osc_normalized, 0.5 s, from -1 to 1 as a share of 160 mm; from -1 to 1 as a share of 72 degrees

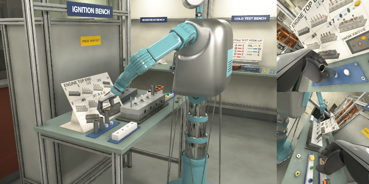R 268 -400 264, 0 0 -100, 50 87 0, 22, tips 15 28 124, 24 65 126, 7 66 125. L 425 384 91, 0 0 -100, -91 -42 0, 18, tips 14 -28 124, 24 -62 126, 6 -61 125. Base. Camera -393 1513 572, 46 -85 -25, -88 -48 0

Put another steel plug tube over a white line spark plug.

[0.000, 0.000, 0.000, 0.000, 0.000, 0.000, 0.54, 0.000, 0.000, 0.000, 0.000, 0.000, 0.000, 0.000, 0.000, 0.000, -0.055, -0.382, 0.426, -0.003, 0.002, -0.067, 0.96, 0.010, -0.034, -0.010, -0.004, 0.018, -0.006, -0.001, 0.006, -0.008, 0.000, 0.000, 0.000]
